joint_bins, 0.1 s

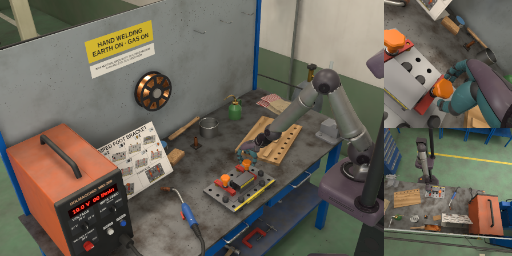R joints -30 31 -8 116 39 -4 -29, 509 185 108, 0 -1 -100, 97 23 -1, 46, tips 15 16 124, 23 77 125, 7 78 125, -10 40 66, -22 39 59. Torso joints 746. Base. Camera -436 1335 1332, 63 -54 -57, -67 -74 -5

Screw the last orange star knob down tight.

155 130 154 127 110 131 122 124 128 128 128 128 128 128 128 128 128 128 128 128 128 128 128 128 128 128 128
